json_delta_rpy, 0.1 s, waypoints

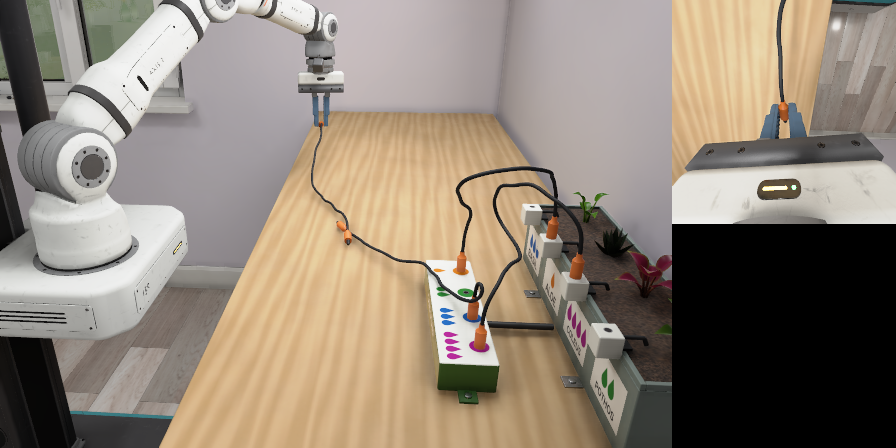R 398 587 115, 0 -7 -100, -99 -13 1, 12. Base. Camera 544 -823 464, -7 91 -41, 100 8 0

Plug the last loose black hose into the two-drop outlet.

{"arm": {"position": {"x": -1.4, "y": 1.4, "z": 0.6}, "rotation": {"roll": 0.6, "pitch": 0.1, "yaw": -0.3}, "grip": 0.00}, "base": {"forward": 0.3, "left": 0.0, "turn_left": 0.0}}
